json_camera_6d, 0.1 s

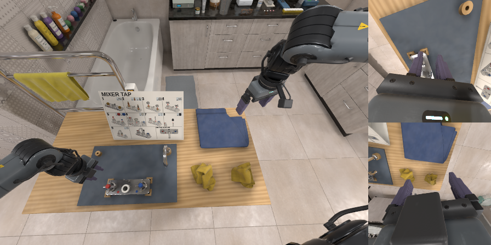R 256 -61 528, 0 49 87, 94 -31 17, 94. L -399 230 632, 1 49 87, 41 -80 44, 34. Base. Camera 1636, 0 -49 -87
{"right": {"position": [0.256, -0.061, 0.528], "rotation": [-0.354, -0.818, 0.454, 0.935, -0.309, 0.173], "gripper": 0.094}, "left": {"position": [-0.399, 0.230, 0.632], "rotation": [-0.913, -0.352, 0.205, 0.408, -0.799, 0.441], "gripper": 0.034}, "base": [0.000, 0.000, 0.000]}

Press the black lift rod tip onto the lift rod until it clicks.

{"right": {"position": [0.256, -0.061, 0.528], "rotation": [-0.354, -0.817, 0.455, 0.935, -0.309, 0.172], "gripper": 0.094}, "left": {"position": [-0.459, 0.224, 0.646], "rotation": [-0.926, -0.329, 0.183, 0.377, -0.809, 0.451], "gripper": 0.034}, "base": [0.000, 0.000, 0.000]}
